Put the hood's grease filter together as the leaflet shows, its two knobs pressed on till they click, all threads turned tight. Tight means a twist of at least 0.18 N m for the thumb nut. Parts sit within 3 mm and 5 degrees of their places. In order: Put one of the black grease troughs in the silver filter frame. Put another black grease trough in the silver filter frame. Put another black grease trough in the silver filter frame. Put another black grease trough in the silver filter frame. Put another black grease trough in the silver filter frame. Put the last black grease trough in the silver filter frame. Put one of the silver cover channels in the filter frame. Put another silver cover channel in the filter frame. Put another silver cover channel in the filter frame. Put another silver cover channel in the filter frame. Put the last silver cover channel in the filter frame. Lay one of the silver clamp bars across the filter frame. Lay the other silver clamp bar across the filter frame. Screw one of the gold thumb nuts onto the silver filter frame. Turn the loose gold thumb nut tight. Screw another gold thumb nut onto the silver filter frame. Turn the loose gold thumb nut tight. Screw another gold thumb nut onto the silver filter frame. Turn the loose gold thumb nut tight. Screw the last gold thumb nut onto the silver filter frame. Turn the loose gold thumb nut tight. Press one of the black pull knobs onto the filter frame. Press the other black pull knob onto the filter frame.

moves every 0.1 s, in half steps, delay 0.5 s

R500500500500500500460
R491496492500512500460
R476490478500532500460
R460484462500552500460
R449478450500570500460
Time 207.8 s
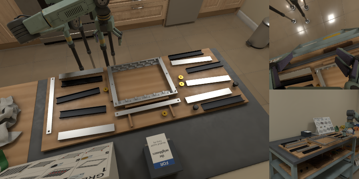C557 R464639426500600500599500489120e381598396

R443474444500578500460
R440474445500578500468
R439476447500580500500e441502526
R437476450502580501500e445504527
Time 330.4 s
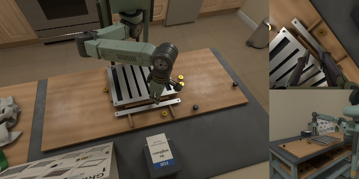C557 R527644339500600500471500404026e452607382

hold
hold
R500522498498500500504
R501542496
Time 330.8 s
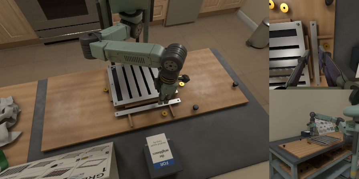C557 R532644338500600500520500402026e456606381

R501548496500500498500
R500540498
R500524500
R500508500
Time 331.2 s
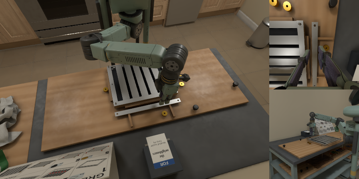C557 R533645338499600499524500403028e457608380

hold
R500500500500500500482
R500500500
hold
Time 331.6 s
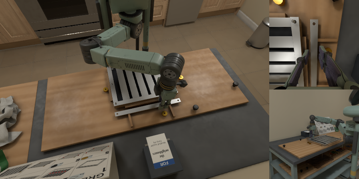C557 R533654338500600500524500403030e455612379

hold
hold
hold
hold
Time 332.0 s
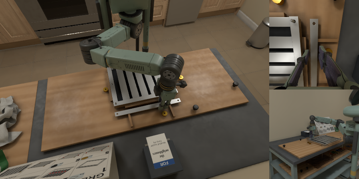C557 R533654337500600500524500403024e455612379

hold
hold
hold
R499474506
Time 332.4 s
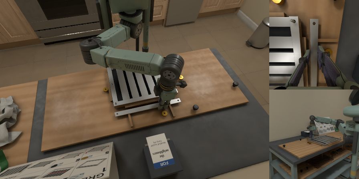C557 R533654337500600500524500403022e455612379

R496450518
R489452551
R482470584
R476488601
R475496605
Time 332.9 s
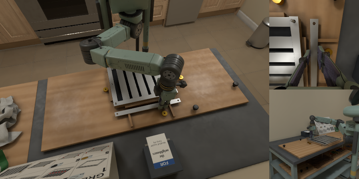C557 R533652338500600500524500403021e455611380

R477500608
R477502610
R477502610
R477500610
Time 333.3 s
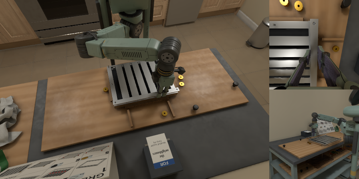C557 R530645350501600499524499403021e450608383

R477500610
R477500608
R479502600
R482506586
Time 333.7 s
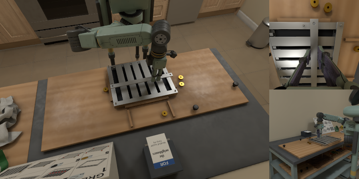C557 R525645376501600498524498403021e438606393

R489508553
R496506520
hold
R500500500
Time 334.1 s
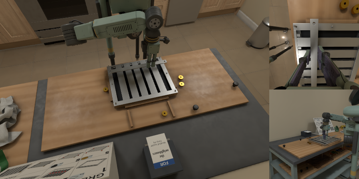C557 R520645399501600498524498403021e431605400

hold
hold
hold
R497502503
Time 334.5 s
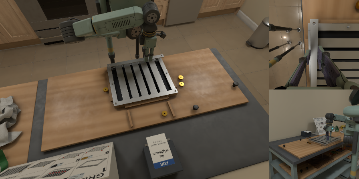C557 R518646405500600500524500403021e430605402

R494502507
R492502509
R492504509
R492506507
R496506501
R500508500
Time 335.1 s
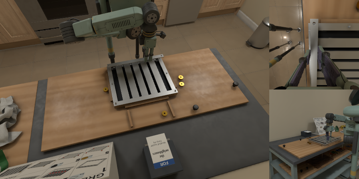C557 R518647406501600500524500403021e429606402

R500510500
R500510500
R500510500
R500512500
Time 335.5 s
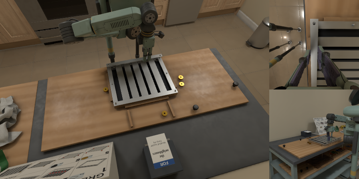C557 R516648408501600500524500403021e428607403

R500512500
R500508500
hold
hold
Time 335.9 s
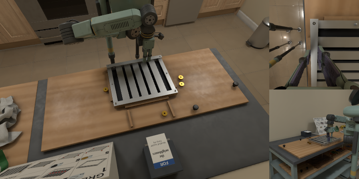C557 R516650407500600500524500403021e428607403

R500502500500500500510
R500500500500500500508
hold
hold
R500494500
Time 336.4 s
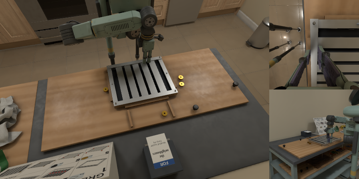C557 R516652407500600500524500403021e428608403

R500482500
R512468492500492500506
R535462479500478500500
R559468464500462500500
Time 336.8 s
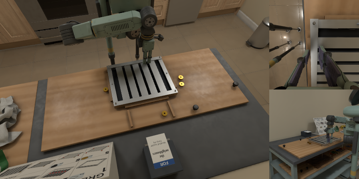C557 R516652407500600500524500403030e428608403

R580484452500448500500
R591498446500440500500
R596502443500438500500
R596500443498438500500
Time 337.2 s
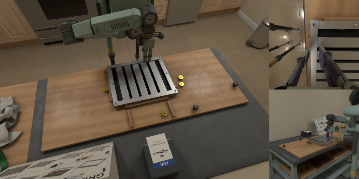C557 R517648407501600500526499403030e429607402

R597500441498436500500e592486460
R592502444498440500500e581480474
R587500445497444497500
R566502459498458498500
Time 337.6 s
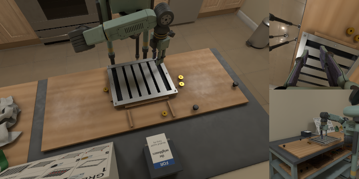C557 R535644396500600501563501422036e451607383

R536502477498476500500
R512500492498490500500
hold
R500500498498500498500
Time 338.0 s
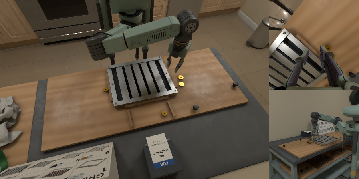C557 R556644384499600501590501457036e471605375

hold
hold
R500516500
R502532500
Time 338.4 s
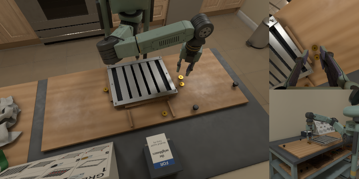C557 R562644379499600501596501472036e476606374

R502544498
R500546498
R500540498
R500530500
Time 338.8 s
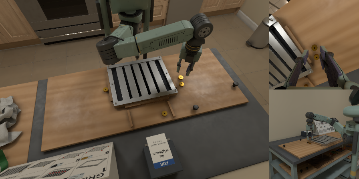C557 R563644379500600500596500472036e475607373

hold
R500504500
hold
R500500502500500500479
